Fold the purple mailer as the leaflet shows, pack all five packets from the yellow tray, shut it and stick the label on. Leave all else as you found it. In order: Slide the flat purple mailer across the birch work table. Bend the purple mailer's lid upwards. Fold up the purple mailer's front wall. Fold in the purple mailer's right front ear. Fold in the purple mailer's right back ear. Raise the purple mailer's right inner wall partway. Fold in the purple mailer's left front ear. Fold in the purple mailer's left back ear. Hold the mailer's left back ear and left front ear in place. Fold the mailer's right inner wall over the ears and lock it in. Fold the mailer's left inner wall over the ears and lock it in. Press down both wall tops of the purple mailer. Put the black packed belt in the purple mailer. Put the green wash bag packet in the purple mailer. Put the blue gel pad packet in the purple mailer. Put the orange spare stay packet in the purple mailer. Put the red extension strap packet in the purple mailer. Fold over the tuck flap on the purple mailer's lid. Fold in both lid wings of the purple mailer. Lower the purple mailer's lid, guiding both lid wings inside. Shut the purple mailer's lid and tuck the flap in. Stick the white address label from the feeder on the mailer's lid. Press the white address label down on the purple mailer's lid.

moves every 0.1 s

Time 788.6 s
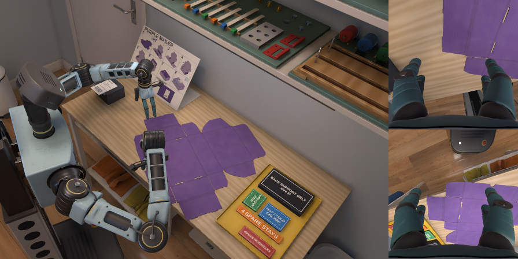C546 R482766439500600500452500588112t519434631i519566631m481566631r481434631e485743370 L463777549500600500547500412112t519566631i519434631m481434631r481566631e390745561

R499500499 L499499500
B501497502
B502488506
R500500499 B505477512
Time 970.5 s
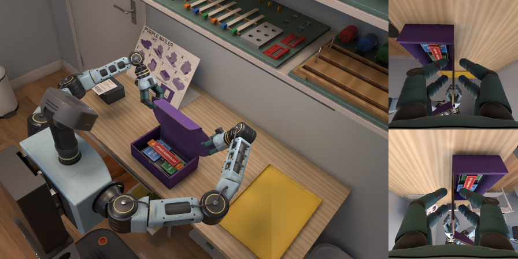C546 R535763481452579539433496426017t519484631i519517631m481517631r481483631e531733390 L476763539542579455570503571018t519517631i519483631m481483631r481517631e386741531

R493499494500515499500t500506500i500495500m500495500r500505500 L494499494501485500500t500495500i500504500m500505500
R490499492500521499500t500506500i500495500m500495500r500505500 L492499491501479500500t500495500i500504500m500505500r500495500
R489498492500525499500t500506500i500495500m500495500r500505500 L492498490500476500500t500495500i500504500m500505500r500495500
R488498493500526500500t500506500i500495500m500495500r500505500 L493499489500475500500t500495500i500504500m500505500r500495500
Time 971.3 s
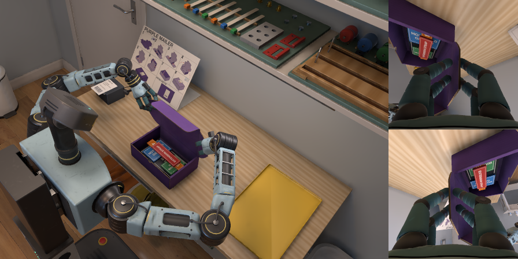C546 R530763478478580556406498467001t519489632i519506631m481512631r481494631e531732373 L473763534557580482528502596006t519514632i519492631m481488631r481507631e370742531

R487498496500526500500t500510497i500493496m500488496r500507496 L496498487500475500500i500504500
R487498497500526500500t500514495i500488493m500482493r500512493 L497499486500474501500t500494498i500503499m500505499r500497498
R487498498500526500500t500514494i500486492m500482492r500513493 L498499486500474501500t500490496i500508496m500511496r500491495
R487498500500526500500r500513493 L500499486500474501500t500486494i500512493m500517493r500486492
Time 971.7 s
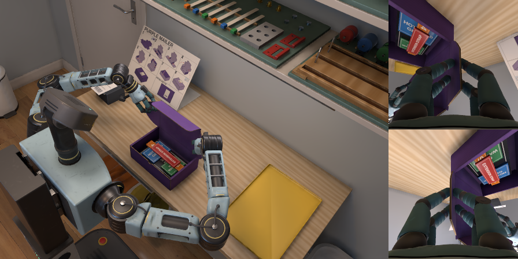C546 R527763477495580560400498495000t519491631i519505630m481509631r481494630e530731369 L472763530559580498500502600000t519512631i519496630m481489631r481504630e366741530

R486498501500527500500 L500499486500474500500i500512493m500517492r500485492
R486499502500527500500t499512495 L501499486500474500500
R486499502500527500500 L502499486501474500500
R487499503500526500500e503492518 L503499487501474500500r500486493
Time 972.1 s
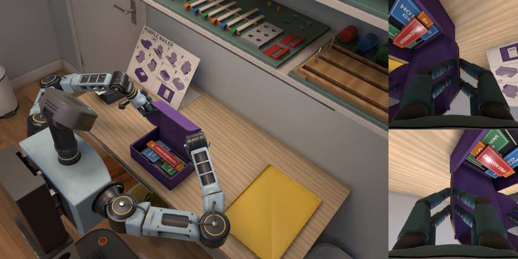C546 R523763477512580558403498523000t519492631i519505630m481508631r481494630e531730370 L472763527557581515473501596000t519511631i519497629m481491630r481505630e368740531

R487499505500526499500m500486493r500515492 L505499487501474500500
R488499506499526499500r500514493 L506499487500475500500
R488499506499526499500 L506498487501474500500
R488499507499526499500 L506498488501474500500m500513494r500485492e536496499
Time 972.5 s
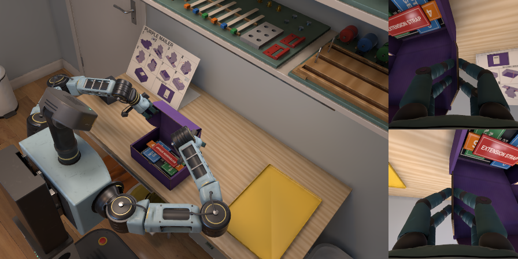C546 R520763478526581553411499546000t519492631i519506630m481507631r481493630e531727378 L473762524552581529450501587000t519510631i519496629m481492630r481506631e375740532

R489499508500527499500 L507499488501474500500
R489499508500527499500 L508499489501475501500
R490499508500525499500e497501542 L508499489501476501500
R492499506500518499500e497503532 L506499492501482501500
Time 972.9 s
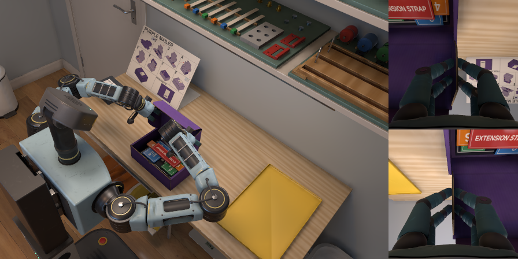C546 R517762481542581542430499571000t519493631i519506630m481507630r481492631e531726390 L476762521540581543426500568000t519510630i519496629m481492630r481506631e387739531

L504499494
hold
Rt500510495m500488494 Lt499491496r500483491
hold
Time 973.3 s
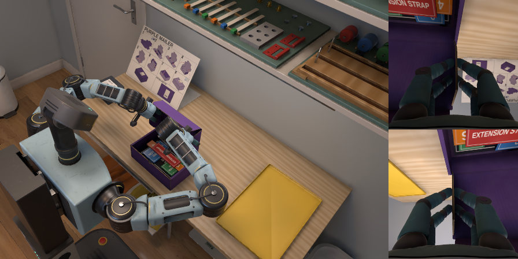C546 R517762481545581539435499576000t519493631i519506630m481507630r481492631e530727394 L476762521537581546422500563000t519510630i519496629m481493630r481507631e391739530

R498499500499500500500
hold
hold
R503499496500486500500t500507497i500489495m500491496r500512494 L496499504500514500500t500494497i500510495m500508496r500487493
R507498491500472500500t500503499i500496498m500497499r500504498 L492498509499528500500t500498499i500503499m500503499r500495498
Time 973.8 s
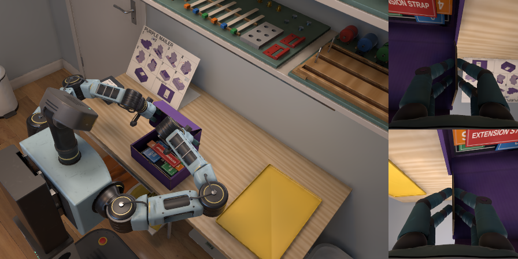C546 R517762481544581539433500575000t519493631i519507631m481506630r481492631e530727393 L476762521538581545423500564000t519510630i519496629m481493630r481507631e390739531

R512496486501461500500t500499500i500501500m500501500r500499500 L487496513499539499500t500501500i500499500m500499500r500501500
R514491482501456501500t500497500i500503500m500503500r500497500 L483491515499544499500t500503500i500497500m500497500r500503500
R517480475501456502500t500495500i500505500m500505500r500496500 L476480518499544499500t500505500i500495500m500495500r500505500
R519470470501459504500t500483500i500517500m500518500r500484500 L471469520496541499500t500517500i500480501m500482500r500520500
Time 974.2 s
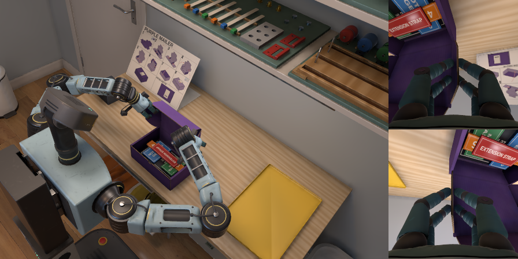C546 R521761477522581554408498540004t519489631i519509631m481509631r481489631e531729375 L472761525553581524457501590004t519514631i519493629m481490630r481510631e372739532

R522469475501475514500t499473499i500527500m500529500r500473500 L476468523486525500500t500529500i500469502m500469500r500529500
R524474485499493524500t499466499i500535500m500536500r500465500 L486474524475507503500t500532500i500463501m500465500r500535499e491489500
R525484497495509532500m500526500r500474500e502495509 L497484525468491506500t500521500m500475500r500525499e511492502
R524492504492518536500t500487500 L505492524465481509500e522495503
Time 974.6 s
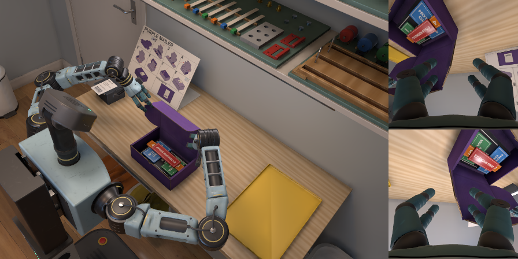C546 R527753471496584555405480524069t518456631i519541632m481542632r481458632e530729368 L466752531555584498473520594071t519546631i519459632m481457631r481542631e365736531

R522497507491523536500 L508497522465477510500
R521499508491525536500 L509499520465475511500
R520500508491526535500 L509500520465474511500
R520501509491526535500 L509501520465474511500
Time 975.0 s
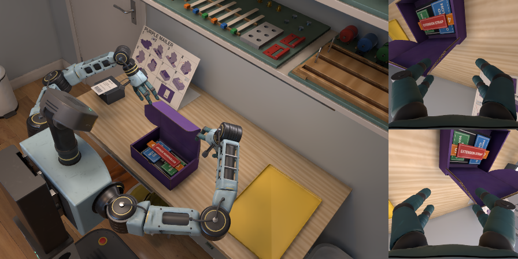C546 R534752474476584549428451549080t519452631i519547631m481547631r481453631e531728375 L468752538549584478448548571079t519548631i519453631m481452631r481548631e373736532

R521502509490526535500 L509502521465474511500
R521502509490526535500 L509502521466474511500
R521501508490526535500 L509502520466474511500
R520501508491526535500 L509501520466474511500
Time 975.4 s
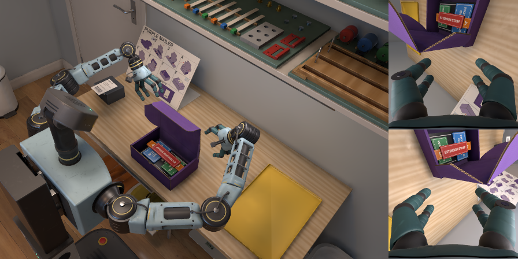C546 R540752477459578548467439571080t519452631i519548631m481547631r481452631e531729383 L471752544549578460428562532079t519548631i519452631m481452631r481548631e381736532

R520501508491526535500 L509502519465474511500
R519502508492525533500 L509502518467475510500
R514502505494518525500 L506502513476482508500
hold
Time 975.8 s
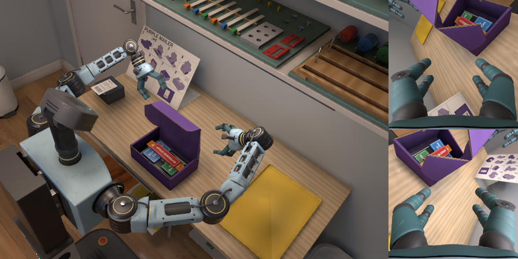C546 R546753480446566552508442581080t519452631i519548631m481547631r481452631e531731390 L474753550554566448419558489079t519548631i519452631m481452631r481548631e387737531

hold
R499499499 L499499500
hold
hold
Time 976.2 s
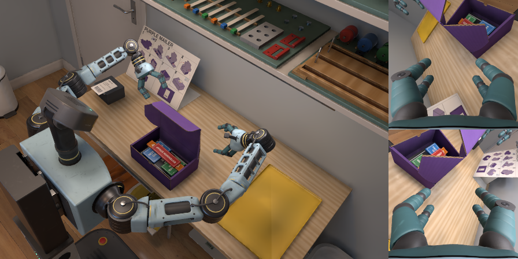C546 R547753480445564554514444582080t519452631i519548631m481547631r481452631e531731391 L474753551555565447418556484079t519548631i519452631m481452631r481548631e388737531

hold
R489508504500499499500 L503506488500500499500
R479515508501498498500 L506513476501500498500
R469519510502496498500 L508518467502501498500
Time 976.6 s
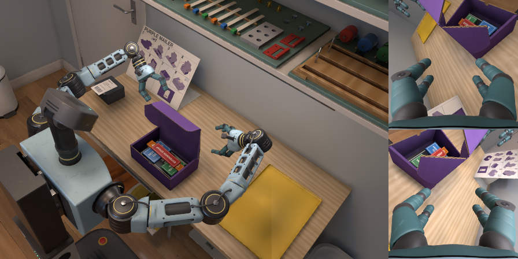C546 R543756482445564553513444582080t519452631i519548631m481547631r481452631e531732390 L476755547555565447419556484079t519548631i519452631m481452631r481548631e387738531

R465517509503495497500 L507518462502502497500
R461512503505494496500 L503513459504504496500
R458506498506492494500 L498508457505506494500
R456504494508490492500 L493504455507509492500
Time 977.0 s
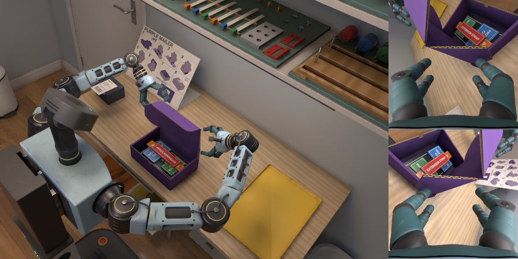C546 R533759483444564553506440580080t519452631i519548631m481547631r481452631e531735385 L478759537556565448420559489079t519548631i519452631m481452631r481548631e381743531

R455503493509489491500 L492503454509511490500
R455504496510488490500 L494504454510513489500
R457506499511487490500 L497506456510513489500
R462508497512486489500 L497509460511514489500
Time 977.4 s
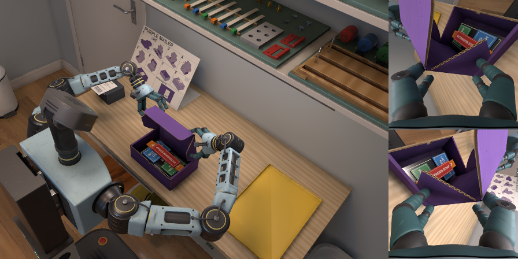C546 R519761481445564553488431571082t518451631i519549631m481547631r481452631e531737379 L477761521556565448428569507081t519549631i519452631m481452631r481548631e375745531

R467511494512485488500 L494510466512515488500t500499500
R472514489513484487500t500502500 L489513471512516487500
R476516486513483486500 L486516476513516486500
R480519483513483487500t500503501 L482519480513517486500t499497500
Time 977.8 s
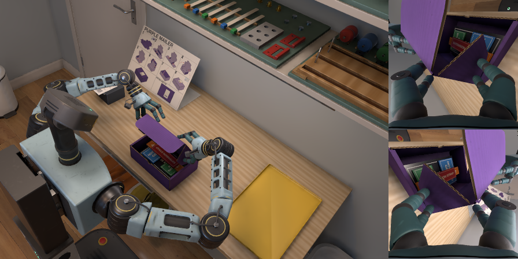C546 R511765479445564553470425559083t519450631i519549631m481547631r481452631e531739374 L475765514556565448438574526082t519550631i519452631m481452631r481548631e370748530

R485522480513484487500t500504501i500498501 L480521485513517486500t499496500
R492524477513484487500 L477523492513516487500
R500523474512486488500t500502500i500496501m500499500r500501500 L474523499512515488500t500496500
R508515476509489490500i500498500m500501499r500500499 L475516508509511491500t500499500
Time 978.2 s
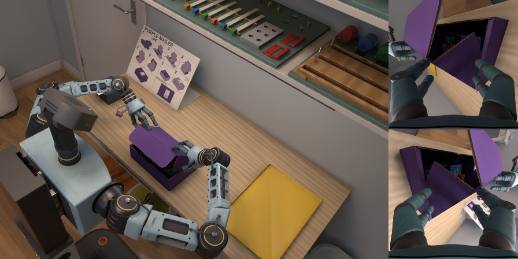C546 R508773471444564553450423540081t519453632i519550631m481547631r481453631e529741367 L468772510556564448457577548080t518546631i519451631m481452631r481548631e363750528

R517505478t500499500i500497500m500501500r500499500 L478506516506507495500t501501500
R530489481500499499500t500499500i500497500r500499500 L481489530501501500500i500502501
R539477482496504504500i500497500e500488496 L483477539497497504500i500503501
R533477487i500498500e501490500 L487477534496496504500
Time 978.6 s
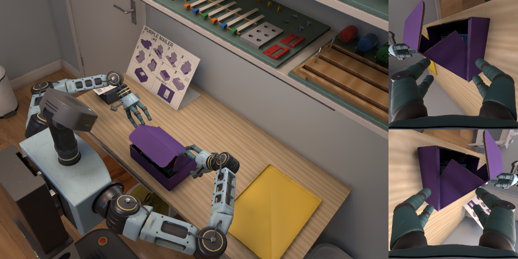C546 R518770466444564553449423539079t519452631i519548631m481548631r481452631e528740363 L461769519556564448458576550080t519548631i519451631m481452631r481548631e358748527

R520484492497503503500i500499500 L492485520497497503500
Ri500501500
L498497502
Li500500499
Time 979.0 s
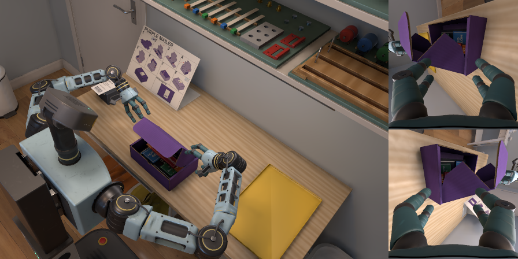C546 R521767465444564553451423541079t519452631i519548631m481548631r481452631e529738363 L460767522556564448456576547079t519548631i519453632m481452631r481548631e358746528

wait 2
Li500499500
R498491499497495496500t500504500i500495500m500496500r500505500 L493498507500497499500t500487500i500512500m500512500r500487500
R496477497492485488500 L482496522499493497500i500513500
R493463497488475481500i500495500m500496500 L474496534498486494500t500487500i500512500m500512500r500488500
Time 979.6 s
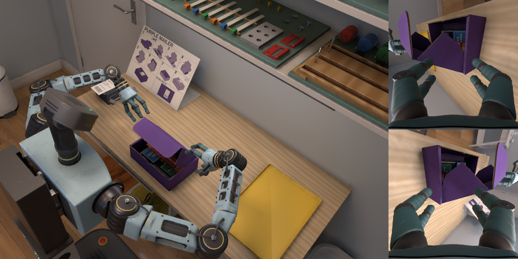C546 R521765464444567548446426540074t519455631i519545631m481546631r481454631e529738365 L458767524557564449455577546063t519539631i519460631m481459631r481540631e356746527

R490455499485468476500t500504500i500495500m500496500r500505500 L473501540497479490500t500488500i500512500m500512500r500488500
R486455503486464475500t500504500m500496500 L477506539496474488500t500488500i500512500m500512500r500488500
R481459509488461477500t500501500i500497500m500497500 L481509537496471486500t500488500i500512500m500512500r500488500
R475466517491458480500t500505500i500490500m500491500r500509500 L484511535496470486500t500495500i500511500m500511500r500489500
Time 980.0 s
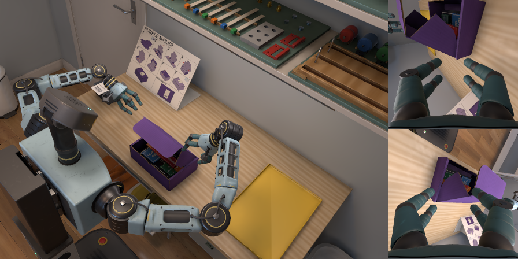C546 R518753464451585520418448524066t519459631i519541631m481542631r481459631e532730382 L451767537575554463455584532036t519525631i519473631m481472631r481527631e342741521

R469473526495456484500t500502500i500497500m500497500r500503500e491465569 L485511534496469486500t500496500i500505500m500505500r500495500
R464480533498454488500t500506499i500491499m500491499r500509499e484460567 L485512534495468486500t499500500
R460485538500453491500t500498500i500504500m500502500r500497500e476455565 L485512535495468486500t500496499i500505498m500505498r500495498
R458488540501453493500t500498500m500503500r500496500e469457563 L485513535496468486500t499500500i500501500m500501500r500499500
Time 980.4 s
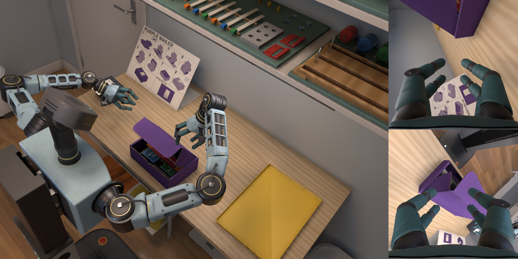C546 R509746471460592497409460489056t519463631i519535631m481536631r481465631e527719402 L448770546589542484461590516027t518522631i519478631m481477631r481522631e333732515

R458489540502453493500e461458562 L485513535496468486500t500496499i500506498m500507498r500494498
R460497536502458494500e461466553 L485513534496468487500t500493498i500511497m500511497r500489497
R464510526502465495500e469480539 L486513531496471489500t500490497i500516495m500516495r500485495
R469522517502473496500e480494527 L487513527496474491500t500502501i500496501m500497501r500504501
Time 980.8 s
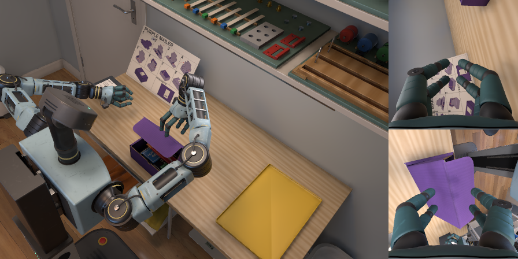C546 R497744483472594481423466446064t519460631i519540631m481540631r481460631e515708419 L443773558595526514473596501014t518516629i519486629m481486629r481514629e330729513

R478522508502482498500 L492511519497481494500m500492503r500508503
R487515503501490499500 L496506511498488496500i500489504
Li500495502r500505502
hold
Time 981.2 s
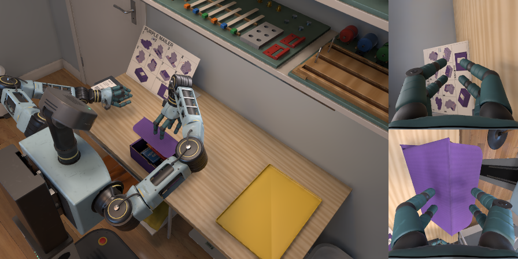C546 R490750486478595477434468432064t519460631i519540631m481540631r481460631e513708423 L440776564592521532480598493023t518519631i519481631m481481631r481519631e329731512

hold
hold
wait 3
L500499498
R501499498 L501499497
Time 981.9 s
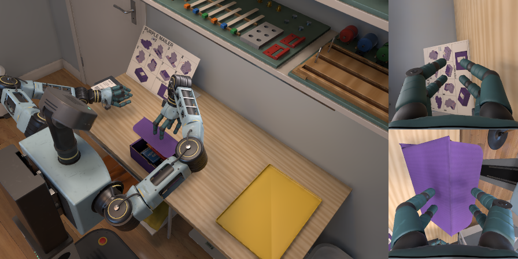C546 R489750486478595477434469431064t519460631i519540631m481540631r481460631e513708423 L440776565592520533481598493023t518520631i519480631m481481631r481520631e329731512

hold
hold
R501500498
hold
hold
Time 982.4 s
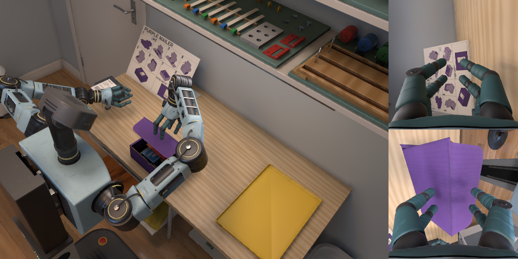C546 R490750486478595477434469431064t519460631i519540631m481540631r481460631e513708423 L440776564592520533481598493023t518520631i519480631m481481631r481520631e329731512

hold
R495514493502500498500
R491527489505500495500
R487532485509500491500
R486529484513500487500
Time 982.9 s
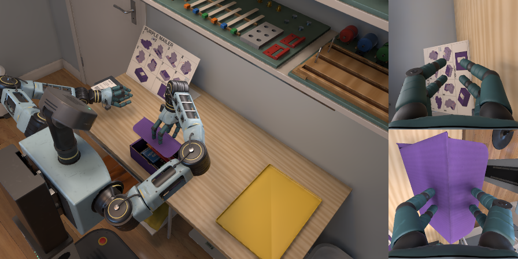C546 R488756484482597481433474430064t519460631i519540631m481540631r481460631e516709419 L440776564592520533481598493023t518520631i519480631m481481631r481520631e329731512

R486526484515500484500
R487525486516500483500
R491526490516500484500
R495527493516500485500
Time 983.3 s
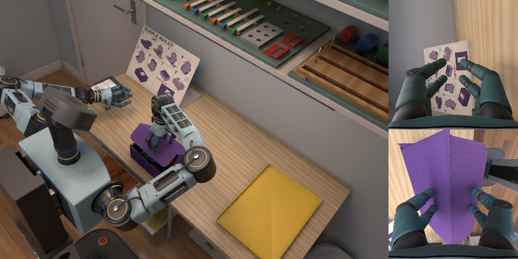C546 R485763480497600496431495428065t519460631i519540631m481541631r481460631e519707412 L440776564592520533481598493023t518520631i519480631m481481631r481520631e329731512

R499528498513500488500
R502528501510500491500
R501528500508500492500
R499527498508500493500
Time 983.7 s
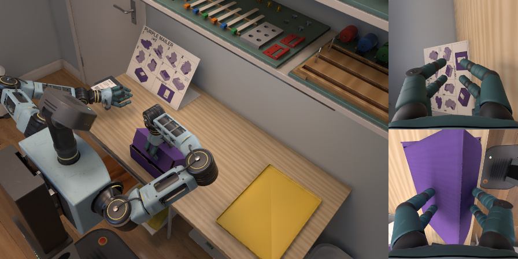C546 R485773480511599511431515429066t519460631i519541631m481542631r481459631e521708411 L440776564592520533481598493023t518520631i519480631m481481631r481520631e329731512

R496525495m500498500
R495520494501500499500e500504503
R497514495495500506500e500506504
R498508497489500512500m500497500
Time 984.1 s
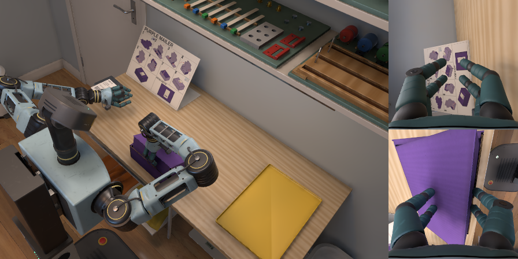C546 R484779479514598514432520430066t519459631i519542631m481542631r481459631e521709411 L440776564592520533481598493023t518520631i519480631m481481631r481520631e330731512

R499505498485500516500
R500504498483500518500t500499500
R500506499482499519500m500500499
R500508499483499519500m500501500
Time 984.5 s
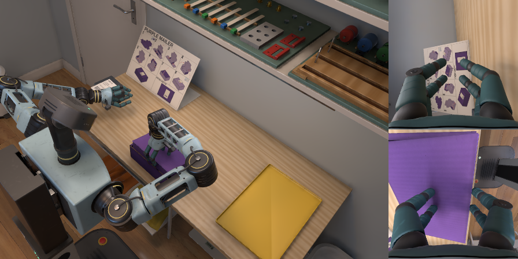C546 R483781478498600497430497428065t519459631i519541631m481540631r481459631e521713414 L440776564592520533481598493023t518520631i519480631m481481631r481520631e329731512

R499511499487500515500
R499512498
R499510498t500501500r500501500
R499504498
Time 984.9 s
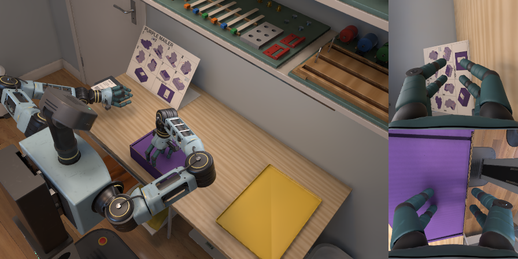C546 R483784478487598486432481429067t519458631i519541631m481541631r481459631e521718416 L440776564592520533481598493023t518520631i519480631m481481631r481520631e329731512

R499490498t500502500m500499500
R499476498500500500500
R499463498501500499500t500502500
R499459498502500498500
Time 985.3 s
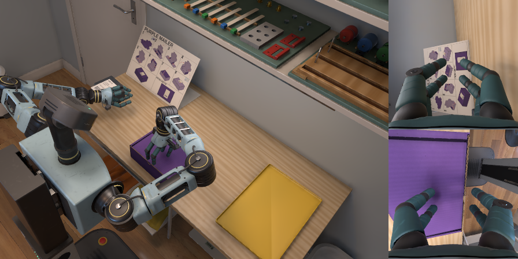C546 R483779478487598486432481430065t519460631i519541631m481541631r481459631e521716416 L440776565592520533481598493023t518520631i519480631m481481631r481520631e329731512

R499468498t500500501
Rt500499500
hold
hold
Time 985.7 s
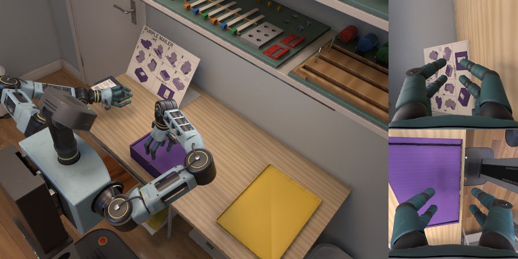C546 R483771478488599488431483429065t519459631i519541631m481541631r481459631e520712414 L440776564592520533481598493023t518520631i519480631m481481631r481520631e329731512

hold
hold
B500500501
B497498509
B492496523
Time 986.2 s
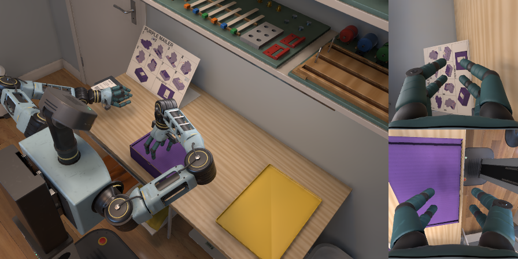C546 R483771478488598488432483429065t519459631i519541631m481541631r481459631e520712415 L440776564592520533481598493023t518520631i519480631m481481631r481520631e328731511

B486492539
B482489553
B479487564
B477486570
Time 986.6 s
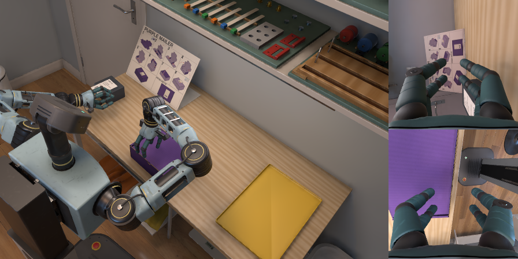C546 R472771480490599486441483421065t519459631i519541631m481541631r481459631e517712423 L419776560587520544482598491023t518520631i519480631m481481631r481520631e313731491

B476486571
B477486568
B479487561
B483490550
